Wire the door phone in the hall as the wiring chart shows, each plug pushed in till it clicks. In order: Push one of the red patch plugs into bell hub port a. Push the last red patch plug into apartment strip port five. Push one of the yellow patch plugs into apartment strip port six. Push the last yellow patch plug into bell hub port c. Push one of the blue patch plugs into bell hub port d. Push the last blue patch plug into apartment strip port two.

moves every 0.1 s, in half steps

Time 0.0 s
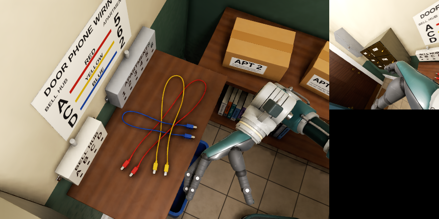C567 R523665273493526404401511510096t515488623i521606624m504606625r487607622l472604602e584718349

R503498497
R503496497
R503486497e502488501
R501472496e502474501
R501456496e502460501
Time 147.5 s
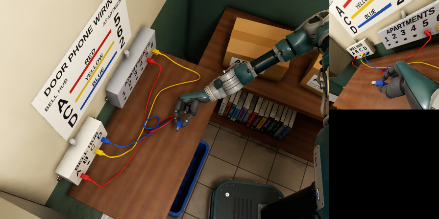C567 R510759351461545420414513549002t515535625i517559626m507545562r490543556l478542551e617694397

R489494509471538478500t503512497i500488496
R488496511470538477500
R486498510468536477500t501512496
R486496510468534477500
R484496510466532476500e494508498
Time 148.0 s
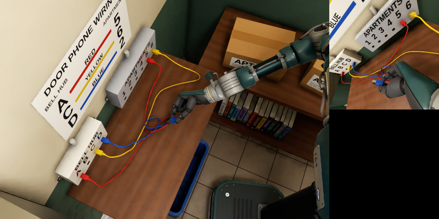C567 R506758354443533425439545566002t516535625i516559626m507545562r490543556l478542551e621700392

R484496511466530476500
R482498511463530477500
R479498512461530477500
R479498512461528477500
R479496514463528479500
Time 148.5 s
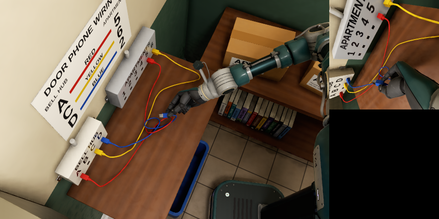C567 R500757358430522432468575557002t516535625i516559626m507545562r490543556l478542551e618701392

R479498514460528481500
R476498515459526482500
R473498518459526484500t499512497i502487496e470490513
R472498522458526486500e471492512
R468498527458528488500e472496510
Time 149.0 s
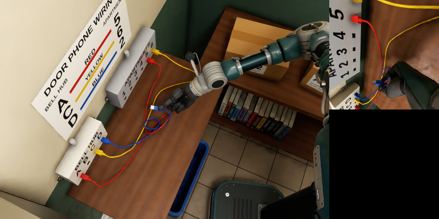C567 R492757364417510445492595530002t515535625i516559626m507545562r490543556l478542551e612702394

R465498531457528490500e471502505
R461496536460524493500e470502503
R460494539466520495500
R460494539476516496500t501512496
R464494532486510498500t501513496i502486495
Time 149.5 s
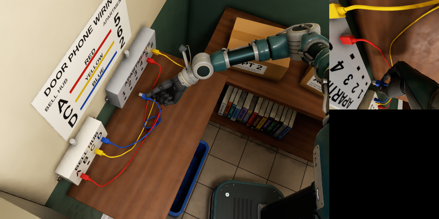C567 R481756375408501461500600502002t515535625i516559626m507545562r490543556l478542551e604703394

R472496522494504500500t501512496i502487496
R482498511
R492498504
hold
hold
hold
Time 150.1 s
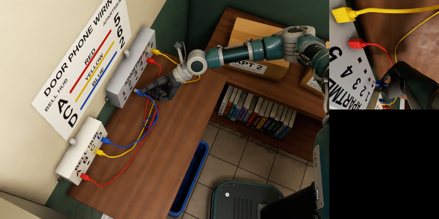C567 R478756378408500461500600500002t515535625i516559626m507545562r490543556l478542551e600705393

hold
hold
R498498499497502495500
R497498503495504490500
R496498505494504485500
R496498505496504486500
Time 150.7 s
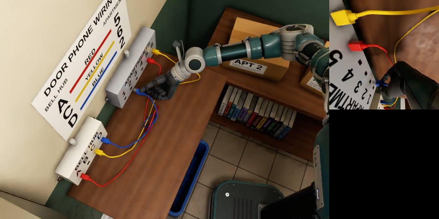C567 R477756379407506464508600497002t515535625i516559626m507545562r490543556l478542551e599704394

R495498503
R493498502
R491500501
R489498503
R489496503
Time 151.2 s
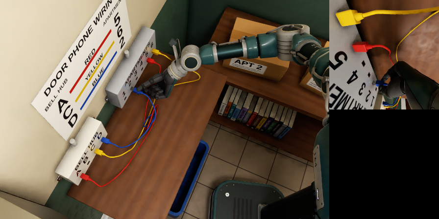C567 R474756380407508464510599496002t514535625i516559627m507545562r490543556l478542551e596704393

R491494503
R491494503t501512496i502486495
R489494503t502514495i503484494
Rt502516495i503482493
R494494500t503518494i504480492
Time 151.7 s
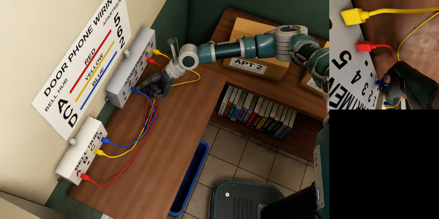C567 R473756381407508464510599496001t514536625i516559626m507545562r490543556l478542551e594704393

Rt503520493i504478491
Rt503522492i504476490
Rt503521492
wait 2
R493494502t504526489i503471486
R491492503t504527489i503470486
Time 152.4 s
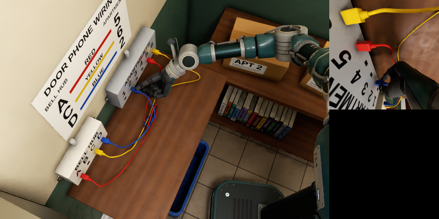C567 R473756381407508464510599496001t514536624i518559626m507545562r490543556l478542551e594704393

R488490504
R486490504500502500500t505527488
R485490506499502497500
R484488505497500497500
R483488507499498502500
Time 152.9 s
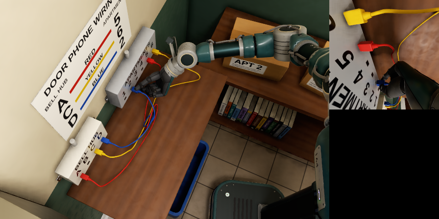C567 R473756381407510463513599495000t513538624i516560627m507545562r490543556l478542551e592704393

R481490506503496509500
R481492506506502513500t507525489
R482492505505508510500
R487490502501510503500
R484488503499508497500
